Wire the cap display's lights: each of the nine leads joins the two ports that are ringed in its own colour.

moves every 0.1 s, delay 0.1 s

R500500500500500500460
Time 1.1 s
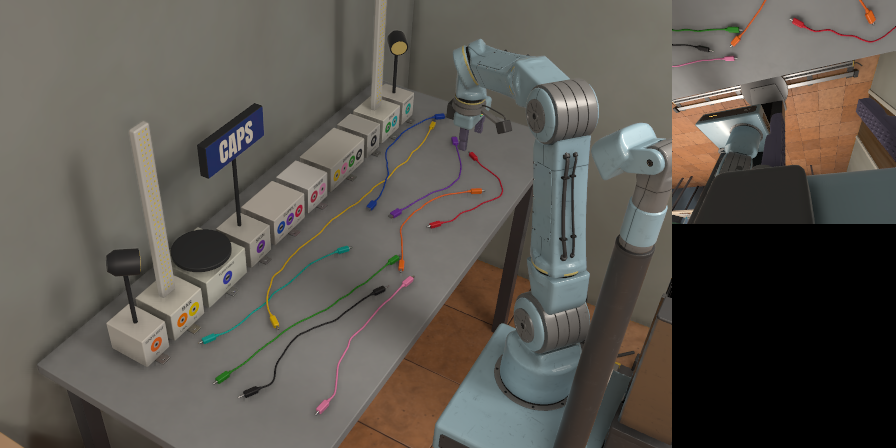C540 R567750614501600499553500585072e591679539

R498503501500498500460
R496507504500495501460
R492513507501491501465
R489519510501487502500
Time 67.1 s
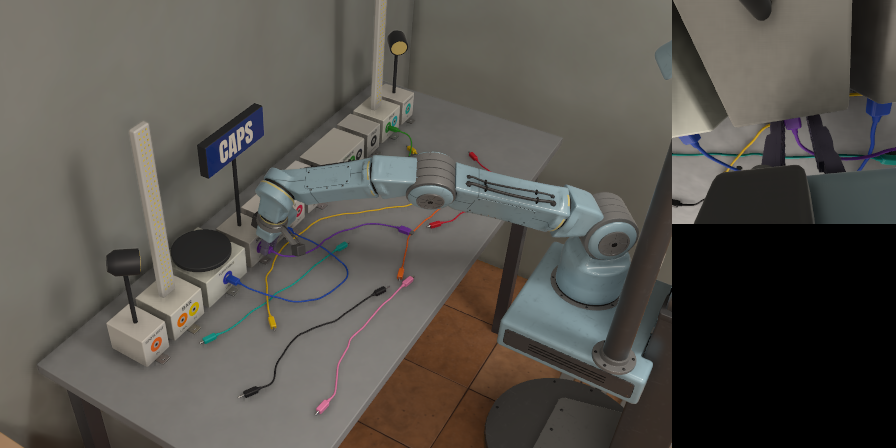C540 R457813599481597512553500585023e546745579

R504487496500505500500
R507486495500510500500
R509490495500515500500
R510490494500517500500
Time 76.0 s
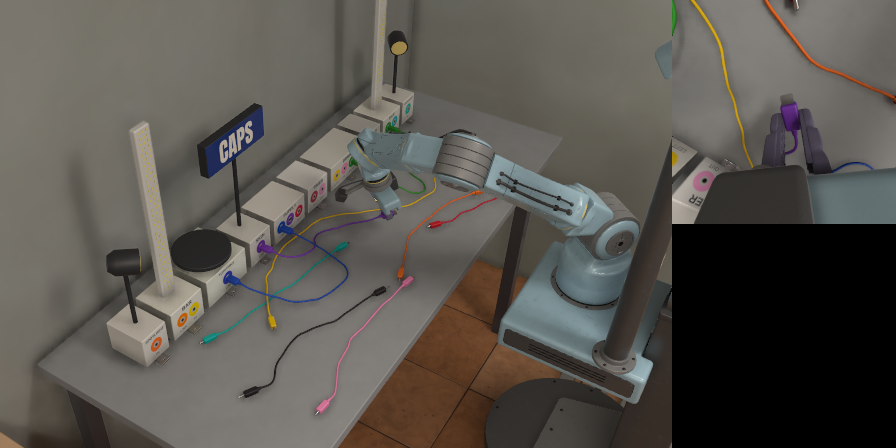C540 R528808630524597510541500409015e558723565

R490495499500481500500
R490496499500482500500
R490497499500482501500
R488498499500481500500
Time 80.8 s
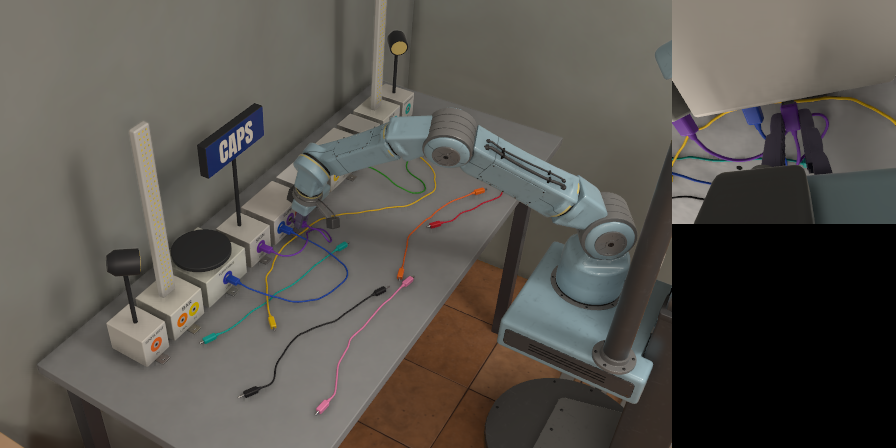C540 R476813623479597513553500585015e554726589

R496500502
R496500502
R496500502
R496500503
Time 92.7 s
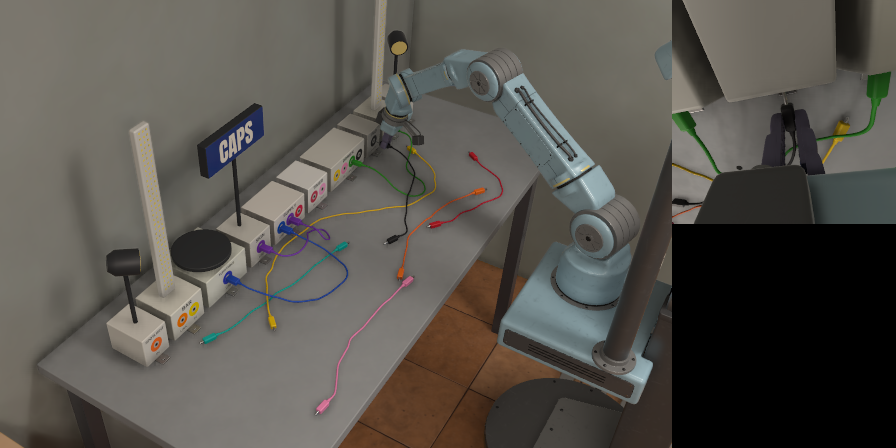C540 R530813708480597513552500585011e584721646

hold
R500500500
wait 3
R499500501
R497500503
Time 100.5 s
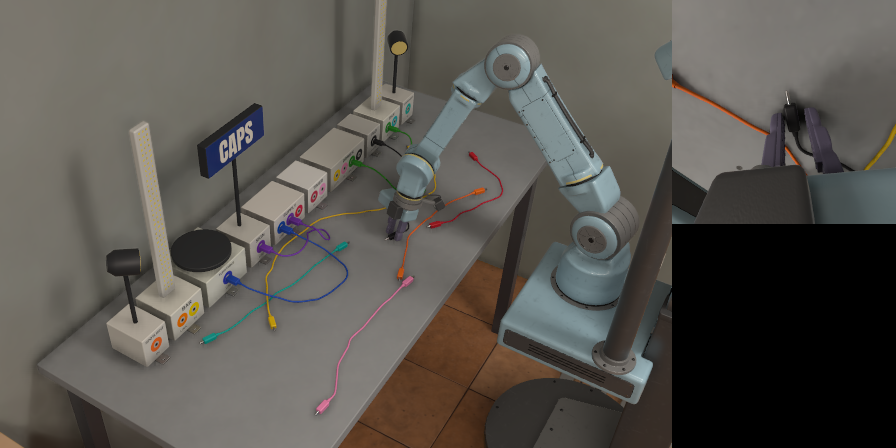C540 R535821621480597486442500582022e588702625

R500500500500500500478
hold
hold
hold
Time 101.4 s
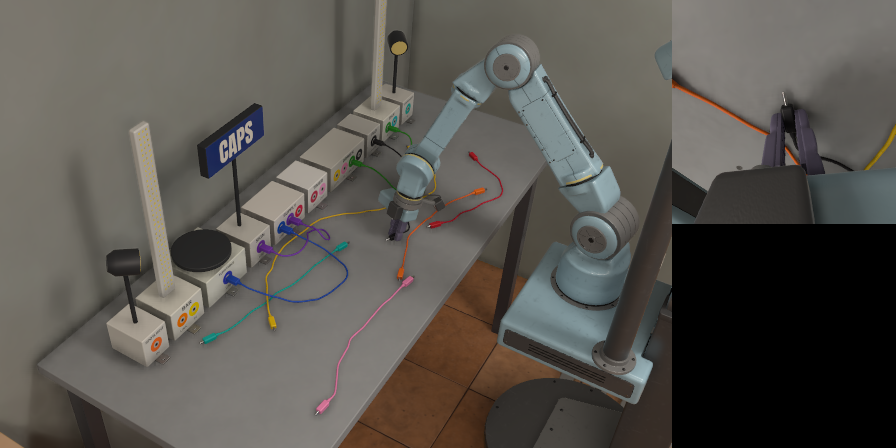C540 R535821621480597486442500582011e588702625

R499483506500503500500
R498481513500508500500
R496483519500513500500
R496484524499516500500
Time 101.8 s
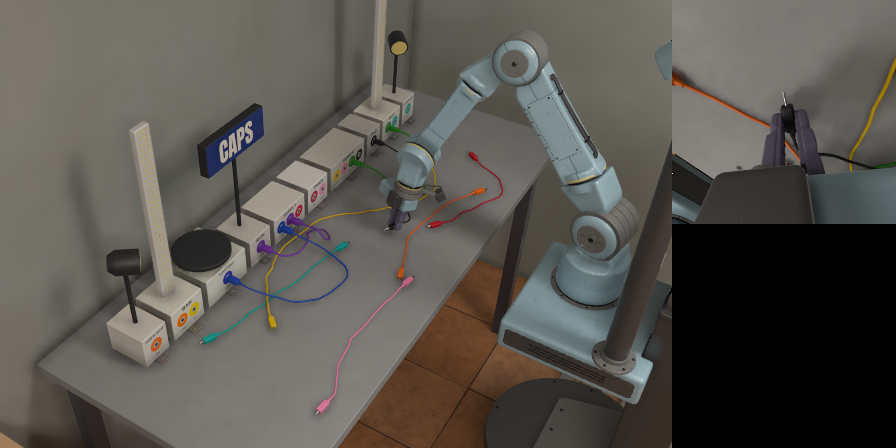C540 R534814627479597489452500588011e592698623

R496484525500518500500
R495486526500518500500
R495488526500518500500
R495491529500518500500
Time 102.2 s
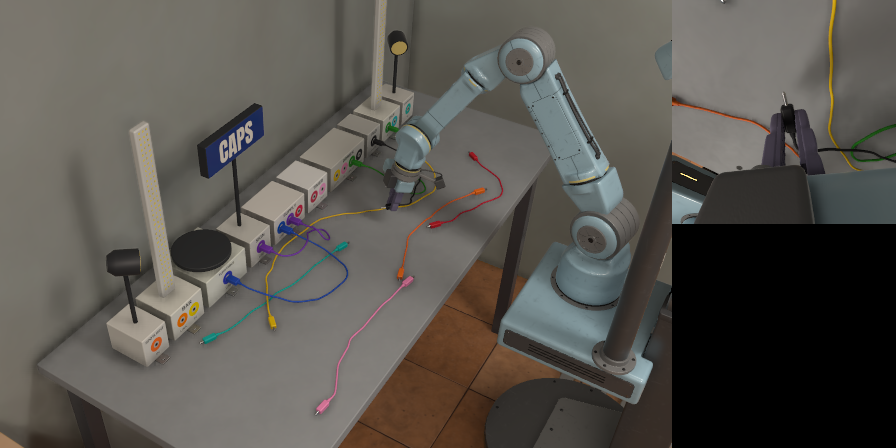C540 R532808638477597494478500598011e594696622

R495493530500518500500
R495497531500518500500
R495499532500518500500
R495500532501518500500
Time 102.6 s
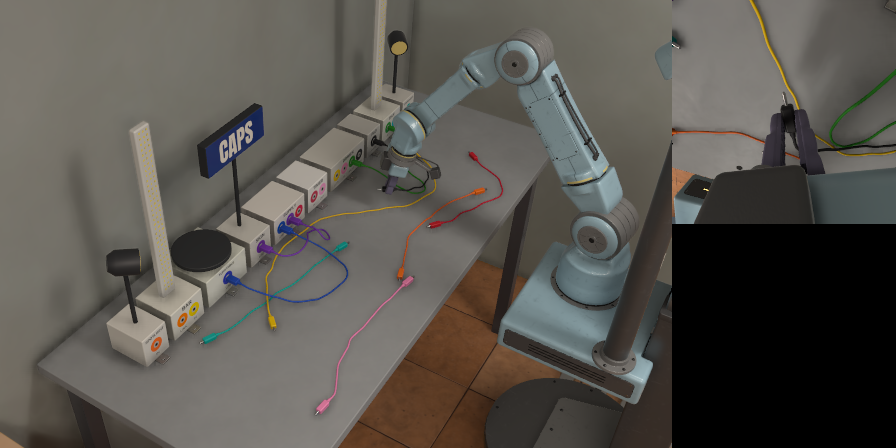C540 R530806650476597500502501600011e593697622

R495501532500517500500
R495500532500518500500
R495501533500518500500
R494501532500518500500
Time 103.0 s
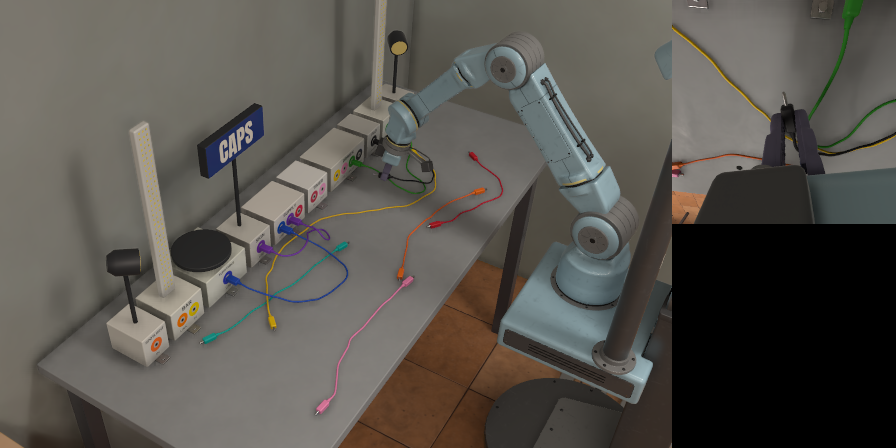C540 R528806664477597506529500596011e589701624

R494503535500517500500e485514504
R494507537501514500500
R492511538500510500500
R491513535500505500500
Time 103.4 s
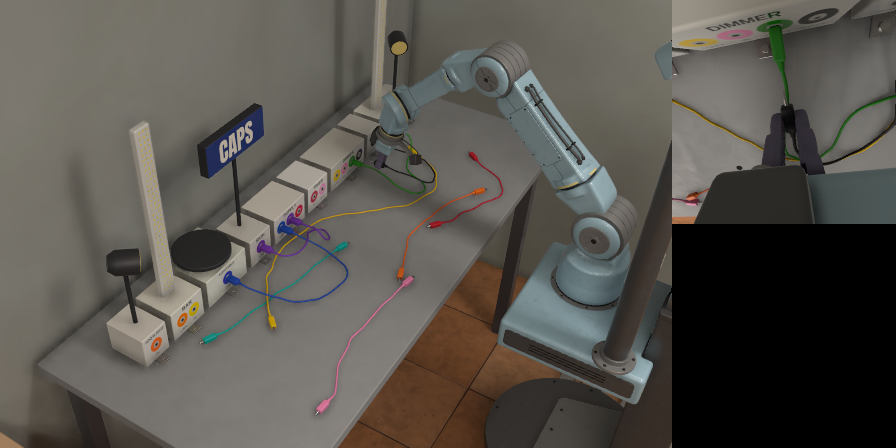C540 R525809682480597512551500586011e581710629

R491513528
R491508518
R491504511
R494501505
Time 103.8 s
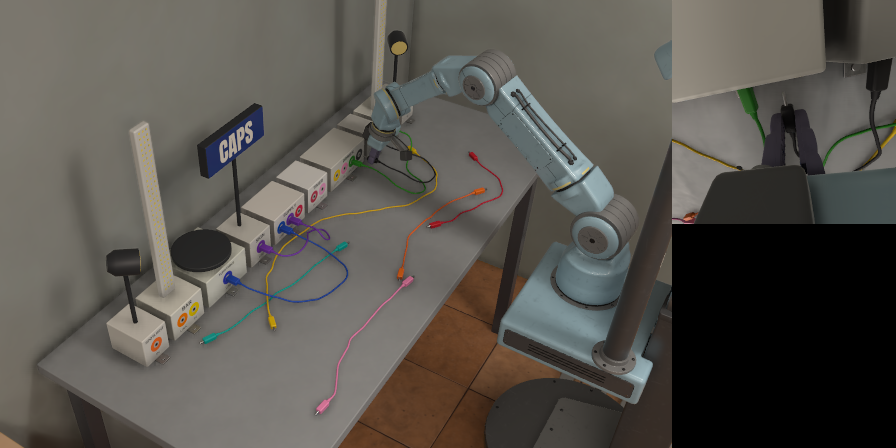C540 R521813691480597512552500585011e578718635

hold
hold
hold
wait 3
R499500501
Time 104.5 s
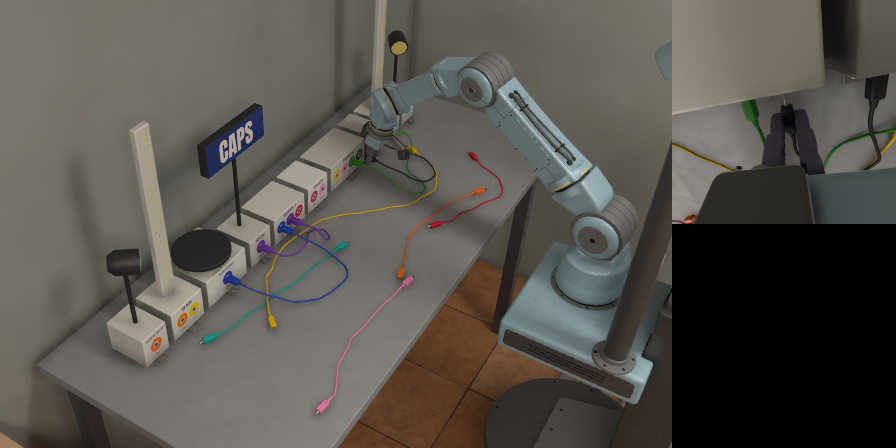C540 R520813691480597512552500585011e577718635

R497500502
R496500503
R496500503
R497500502
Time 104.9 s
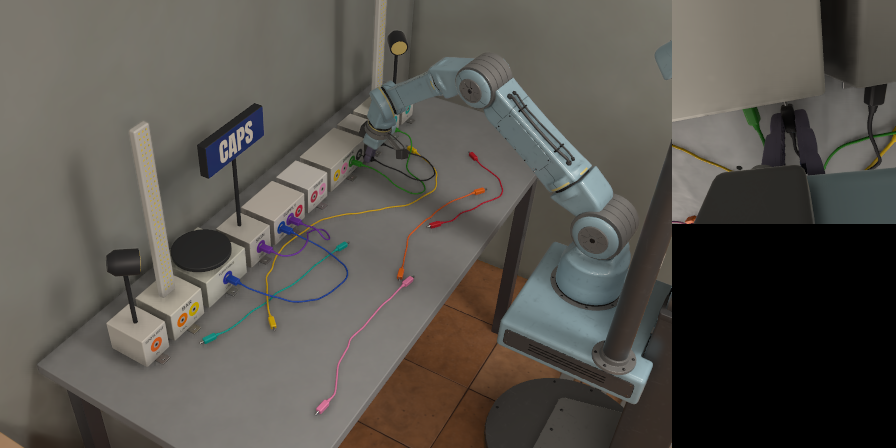C540 R519813692480597512552500585011e577719636

R497500502
R496500502
R496500502
R495500502
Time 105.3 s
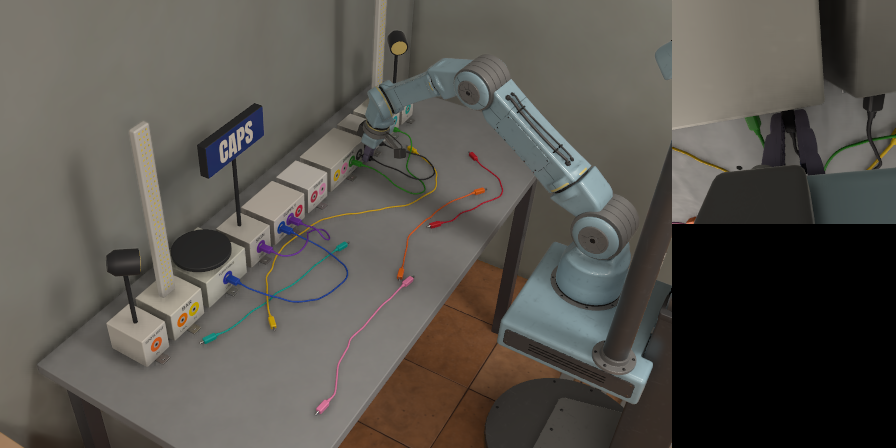C540 R518813693480597512553500585011e576721636

R494500503
R494500503
R494500503
R493500503
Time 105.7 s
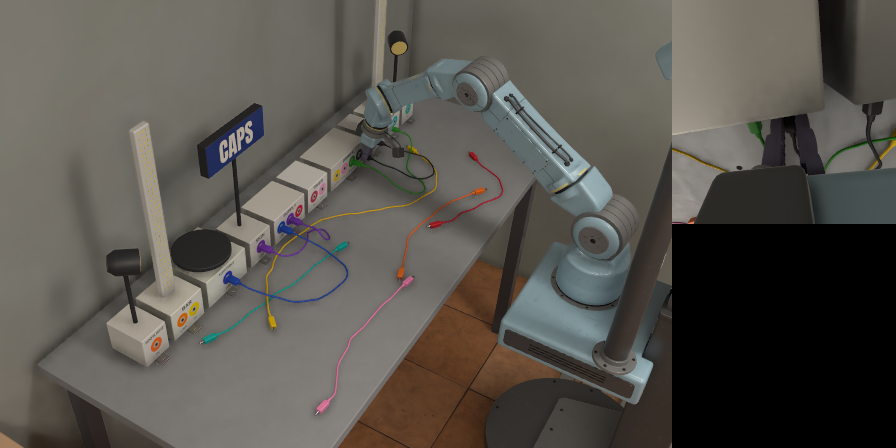C540 R517813693481597512553500585011e575722636

R492500504
R491500505
R490500505
hold
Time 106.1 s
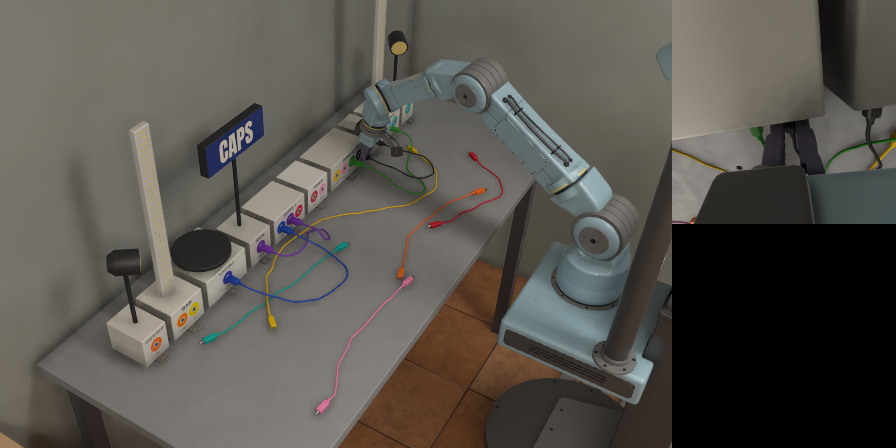C540 R516813694481597512553500585011e575723636

R493500503
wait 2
R497500502501499501500
R500500500500500500500
hold
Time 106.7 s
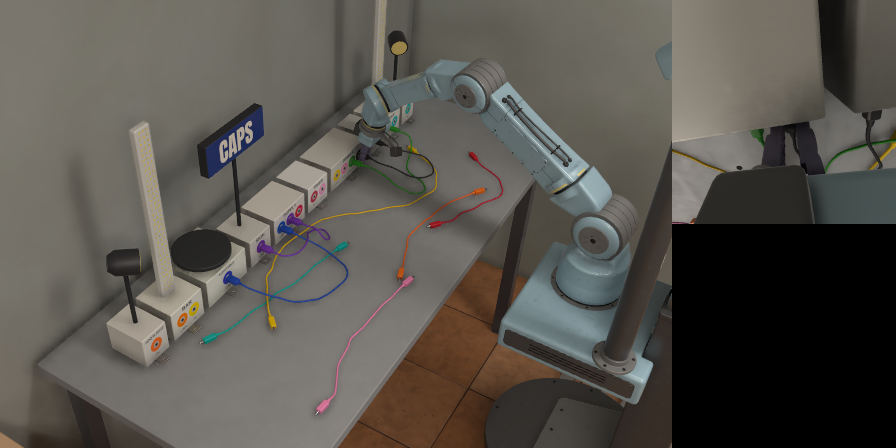C540 R516813694481597512553500585011e574723636

R500500499
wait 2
R501500499500500500510
R501500499500500500507
hold
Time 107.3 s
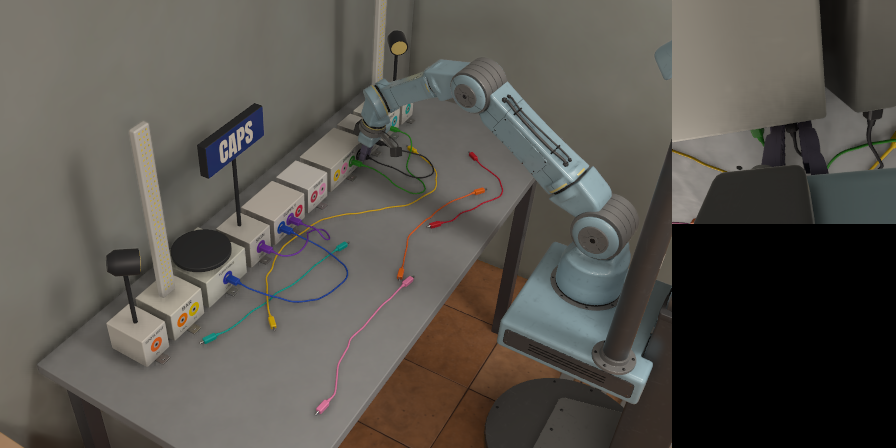C540 R516813694481598512553500585018e575723636

hold
hold
hold
R503492498
R508484495500503500500
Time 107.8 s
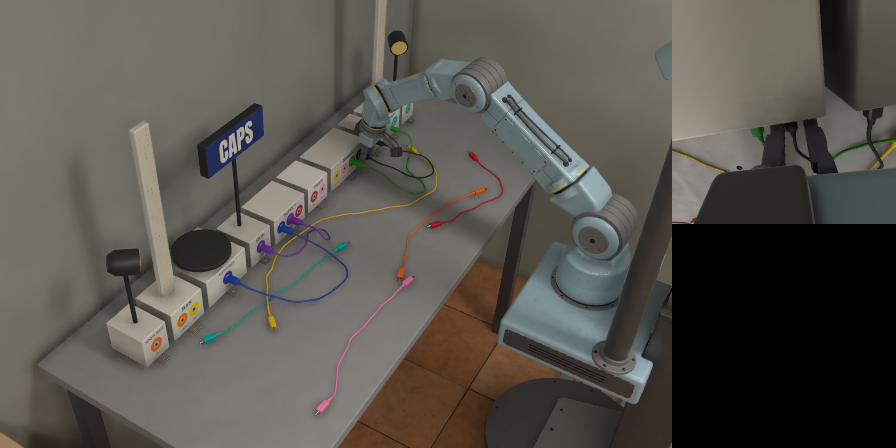C540 R517812693481598512553500585019e575721636

R520480496500508500500
R531483501500512500500
R538492514500513501500
R539503527500513501500
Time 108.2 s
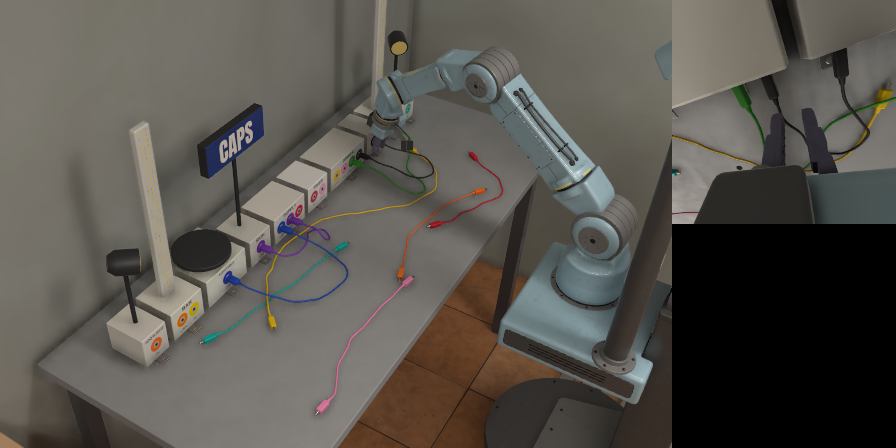C540 R529805695482597515566500575019e581713633

R538510534500513500500
R535510532501512500500
R530510527501511500500
R524509522500509500500
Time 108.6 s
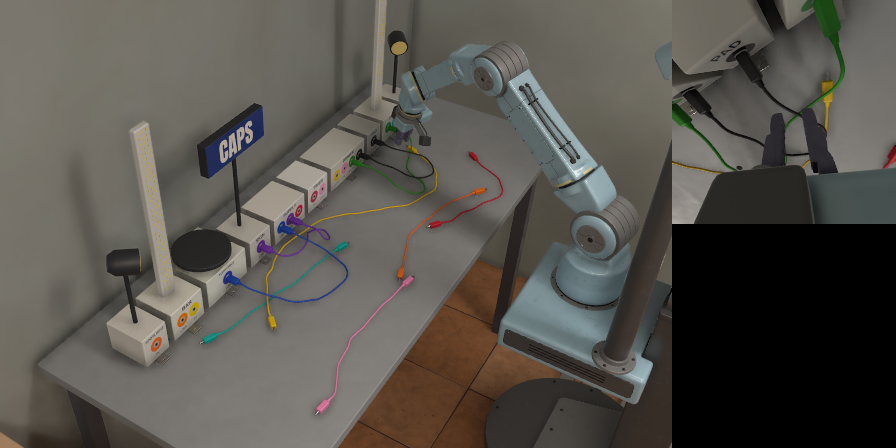C540 R542809707485597518577500564019e585714638

R516506516500506500500
R511504510500504500500
R505502505
hold
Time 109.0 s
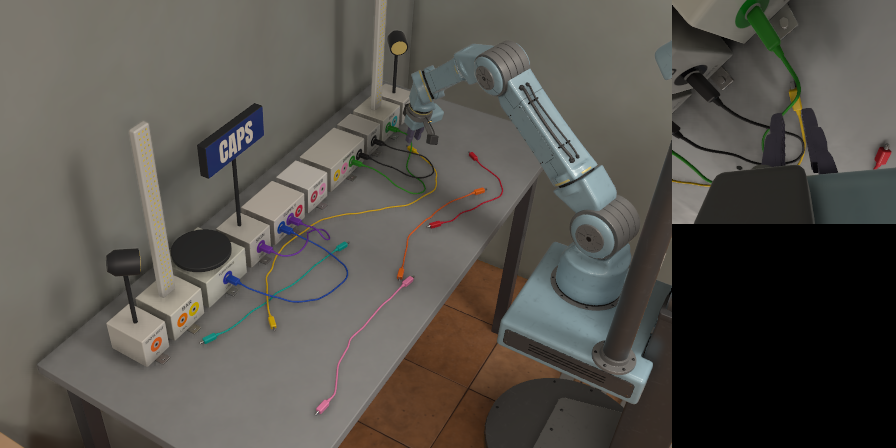C540 R549811713486597519582500557019e587716643

R500500500
hold
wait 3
R502506499500498500503
R503512499500497500500
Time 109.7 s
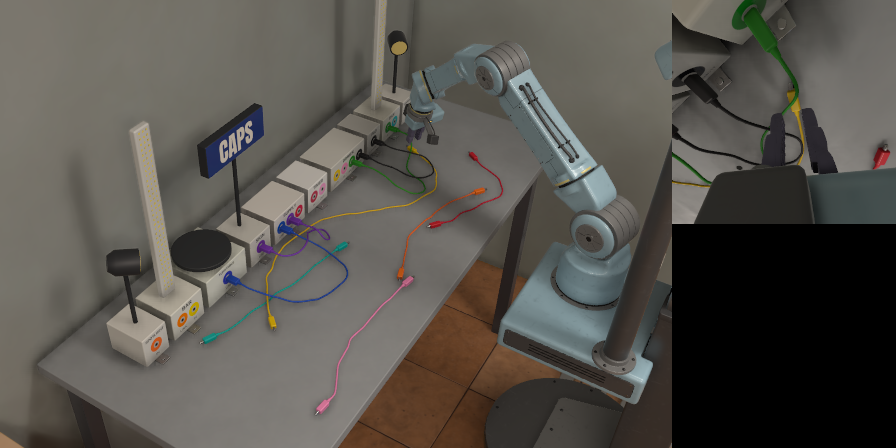C540 R549812713486597520582500557019e587716643

R504517499499497499500
R503517499499497499500
R502514500
R501510500
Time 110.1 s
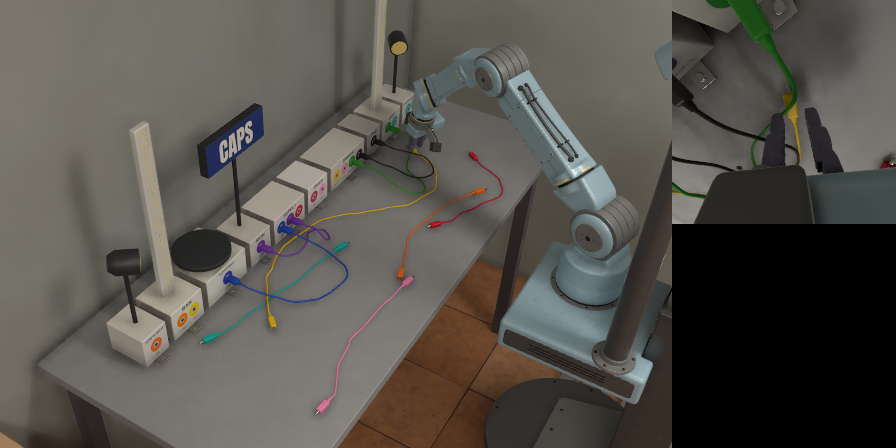C540 R551819713486597518579500561022e587718646

hold
hold
R500500500
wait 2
R500500500500500500478
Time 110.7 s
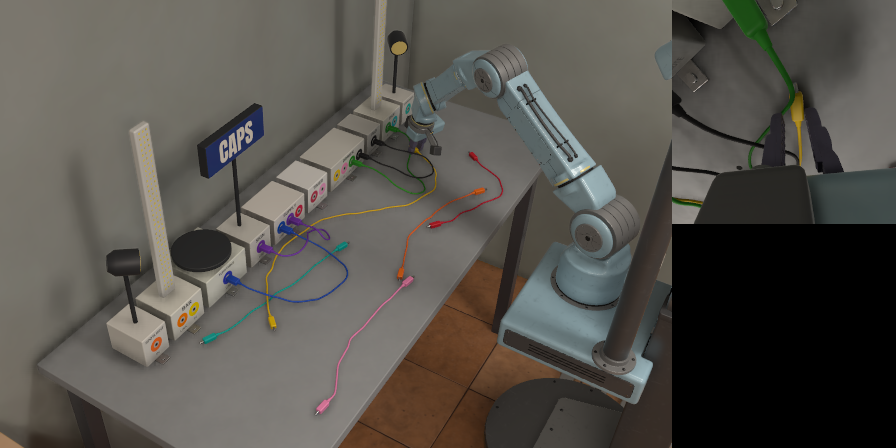C540 R551821713486597518579500561022e587720647

hold
hold
hold
hold
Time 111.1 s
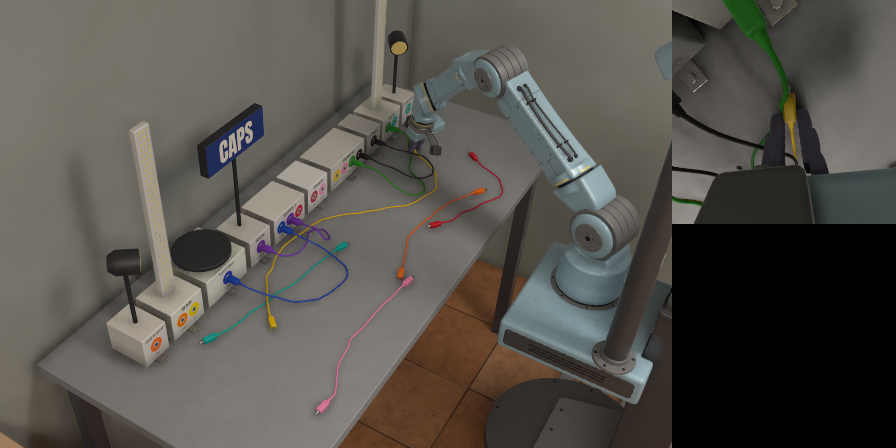C540 R551821713486597518579500561012e587720647

hold
hold
hold
R503499496
R506499492
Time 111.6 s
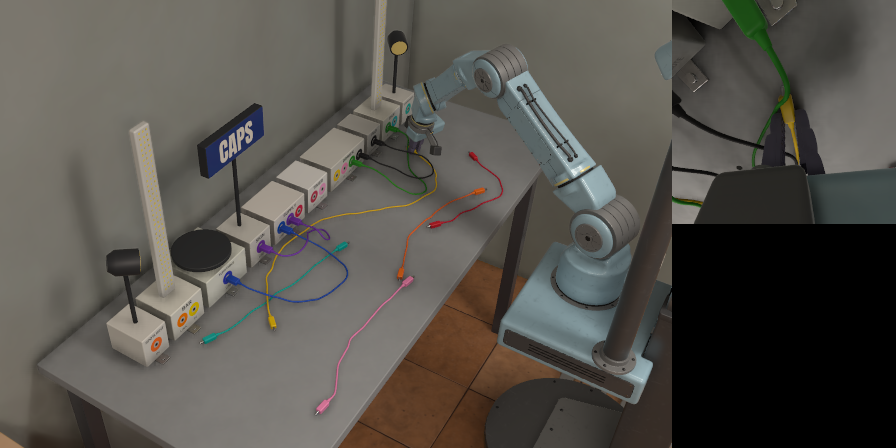C540 R551821713486597518579500561011e588719646

R508497489
R508494487500499500500
R500484483500497500500
R489476479500495500500
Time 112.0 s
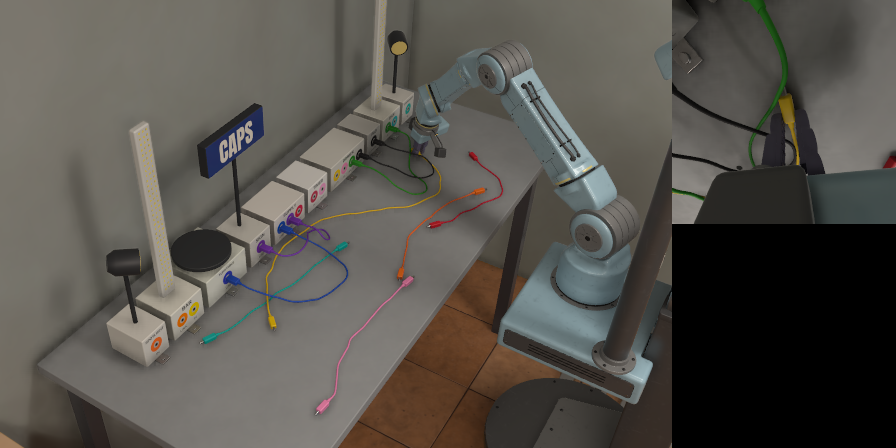C540 R554819708486597518579500561011e589715644

R479475472500493500500
R473477467500491500500
R469483462500490500500
R468489461500490500500
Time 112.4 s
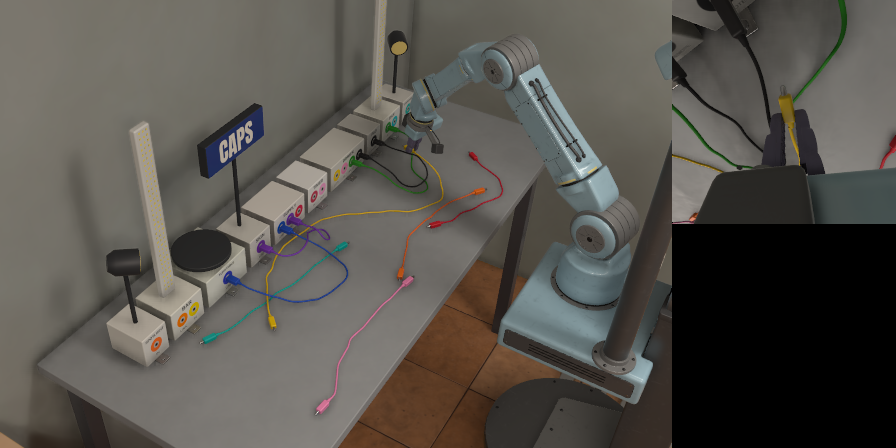C540 R546809697484597517572500569011e589708635

R467495460500490500500
R467498460500490501500
R467500461500490501500
R467503464500492501500
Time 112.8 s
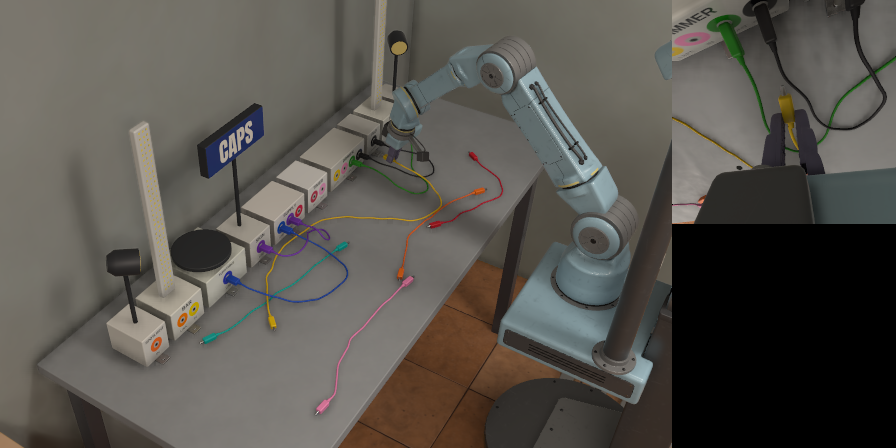C540 R532806679481597514561500579011e585705625

R466508471500494500500e479509483
R465511478500496500500e476514487
R468513487500498500500
R473512495
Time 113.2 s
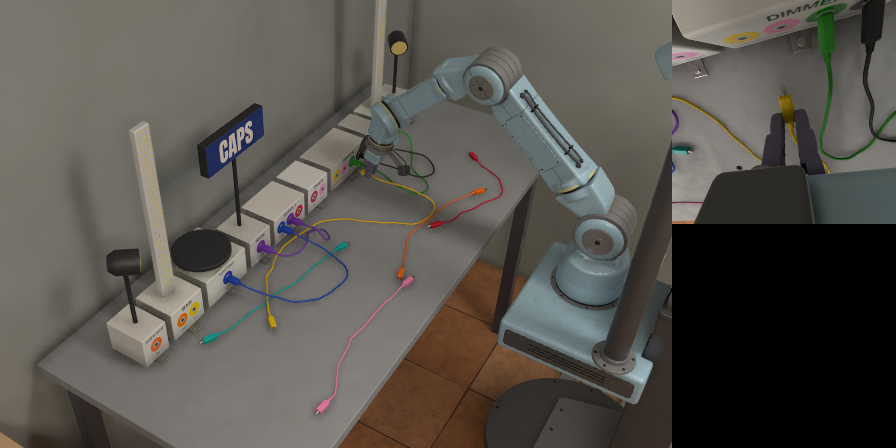C540 R515809666480597512553500585011e574710618

R480508501
R486503503
hold
R498500501
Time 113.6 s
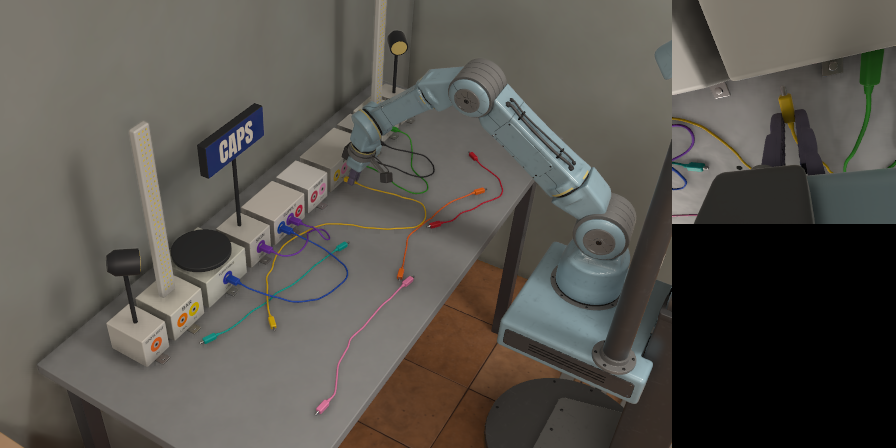C540 R508812666480597512553500585011e570714619

hold
hold
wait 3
R500500501
R498500503
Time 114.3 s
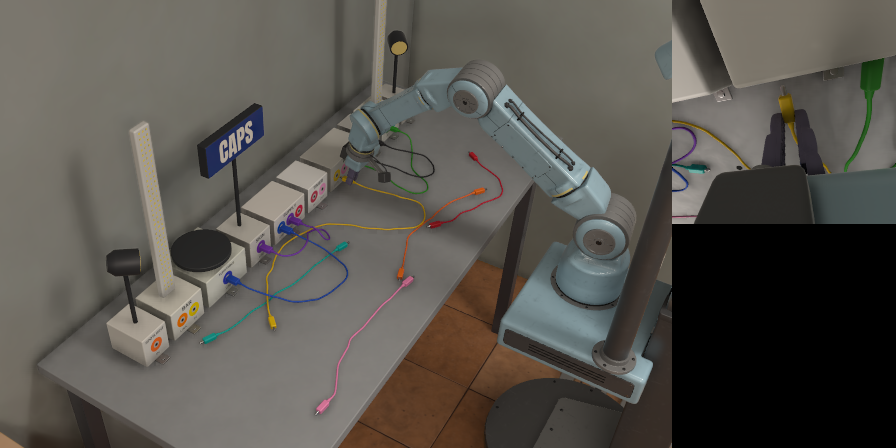C540 R507812666479597512553500585011e570715619

R497500503
R497500503
R497500502
R497500502
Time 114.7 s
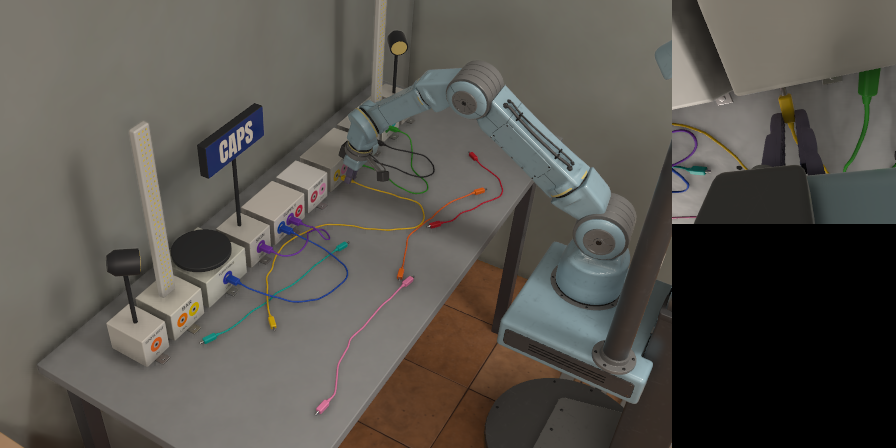C540 R506812667479597512553500585011e569716619

R496500502
R496500502
R497500502
R496500503
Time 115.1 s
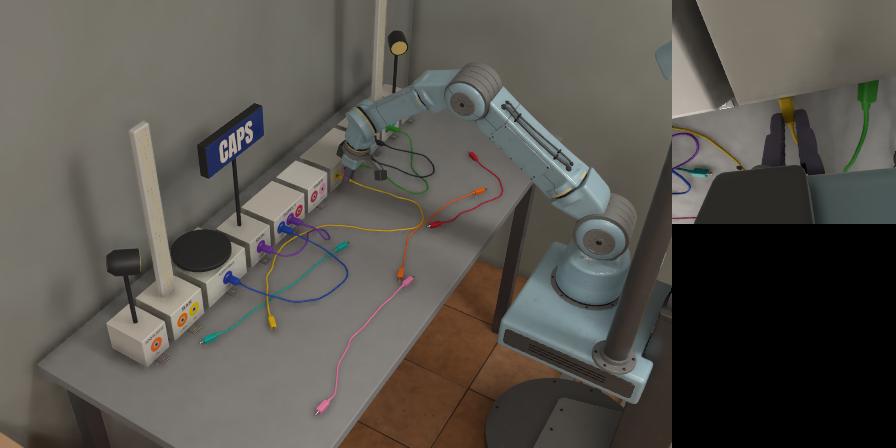C540 R505812668480597512553500585011e569717620

R495500503
R494500504
R494500504
R493500505
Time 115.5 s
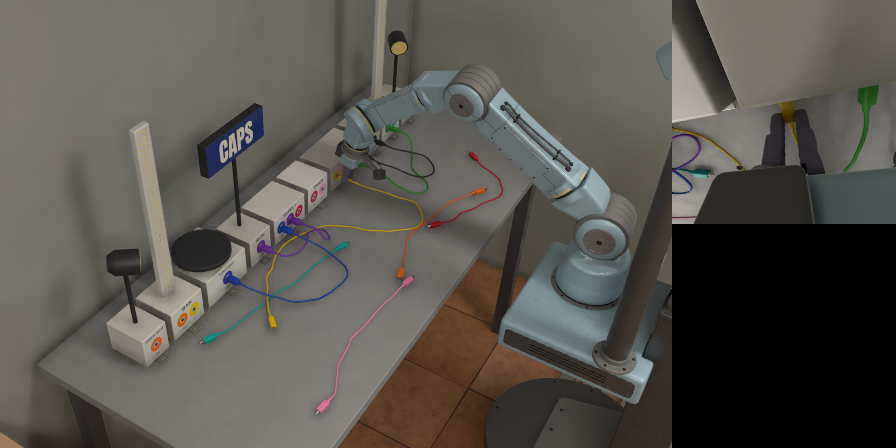C540 R504812668480597512553500585011e568718620

R492500506502499502500
R491500506502499502500
R493500505
hold
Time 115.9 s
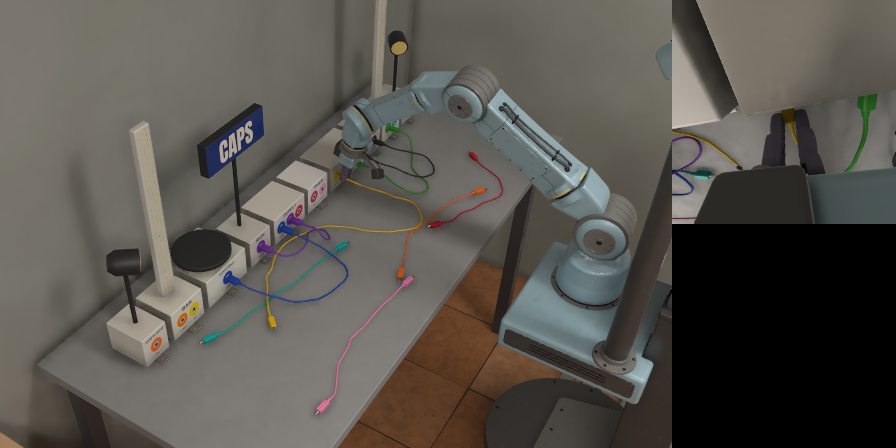C540 R503812669481597512553500585011e567719620

hold
R497500502501499501500
R500500500500500500500
R501500500
hold
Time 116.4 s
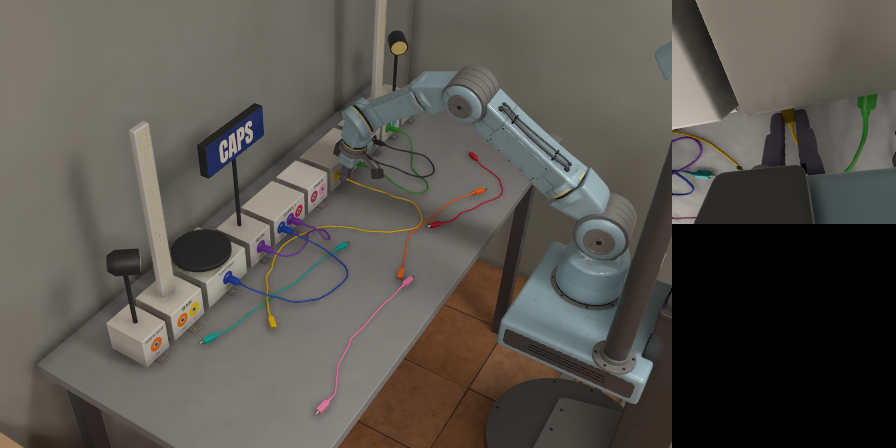C540 R503812669481597512553500585011e568719620

hold
R501500500500500500510
R501500499500500500507
hold
hold
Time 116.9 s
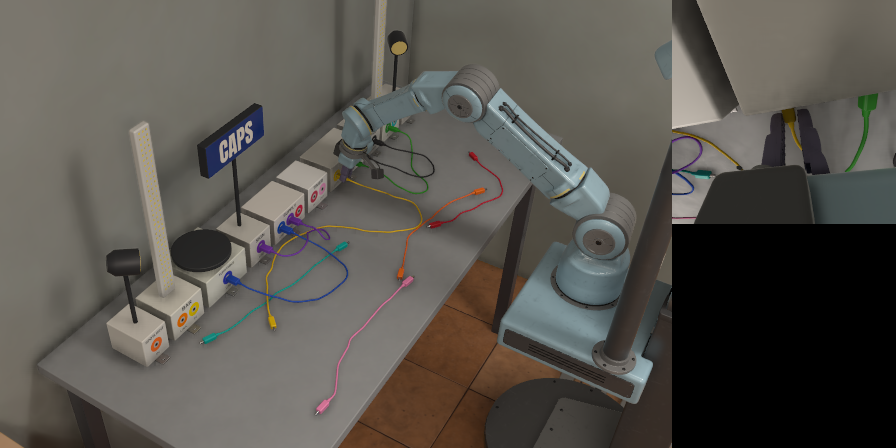C540 R503812669480597512553501585019e568718620

hold
hold
R502494499500498500500
R503488497500495500500
R504488496500490500500
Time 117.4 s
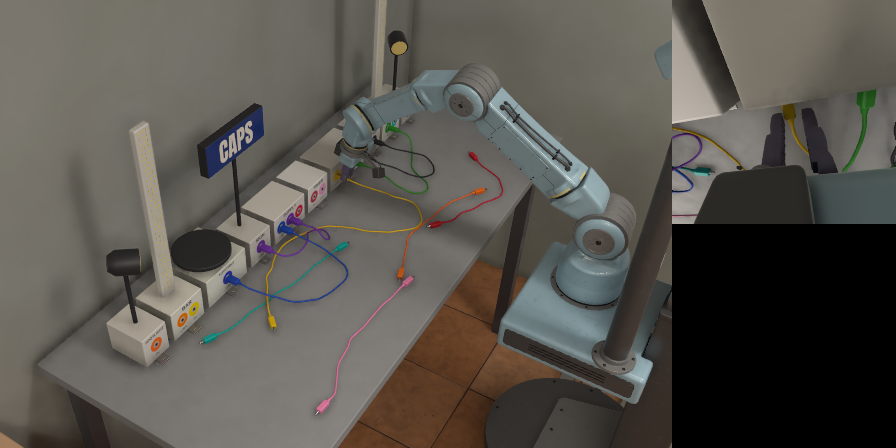C540 R504811668480597511551500586019e568718620

R505493495500485500500
R506495496500483500500
R506493495501482500500
R506493495501481500500
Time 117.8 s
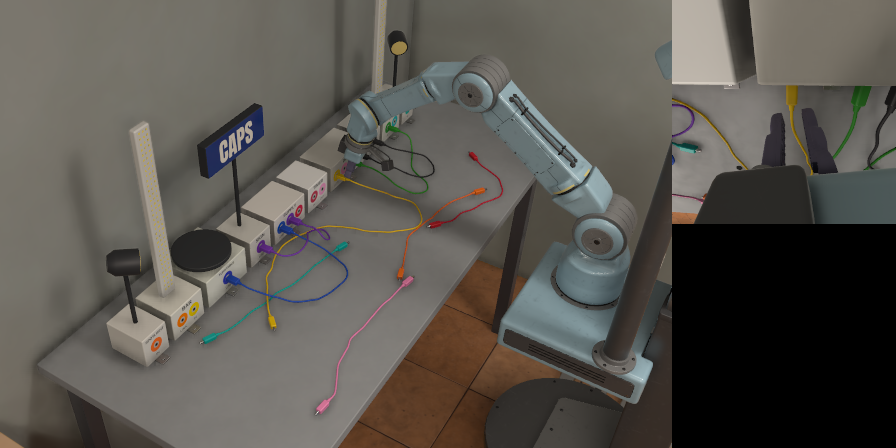C540 R506807666478597506527500596019e574713623

R506494495500481500500
R505494496500481500500
R506494496500481500500
R506495495500481500500
